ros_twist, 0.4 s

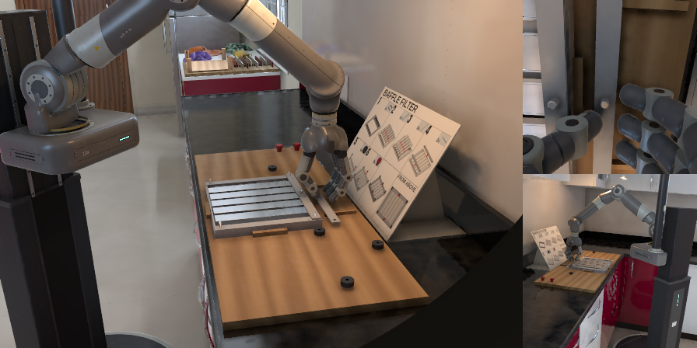R 599 330 57, 0 0 -100, 77 64 0, 13, tips 0 -19 176, 30 18 178, 0 17 178, -30 17 179. Base. Camera 1110 -828 586, -48 80 -36, 86 50 -3

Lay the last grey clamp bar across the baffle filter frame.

twist: {linear: {x: 0.000, y: 0.000, z: -0.012}, angular: {x: 0.00, y: 0.00, z: 0.00}}
gripper: {position: 0.014}
thumb: {thumb_x: 0.000, thumb_y: 0.000, thumb_z: 0.000}
index: {index_x: 0.000, index_y: 0.000, index_z: 0.000}
middle: {middle_x: 0.000, middle_y: 0.000, middle_z: 0.000}
ring: {ring_x: 0.000, ring_y: 0.000, ring_z: 0.000}
cmd_vel: {linear: {x: 0.000, y: 0.000}, angular: {z: 0.000}}
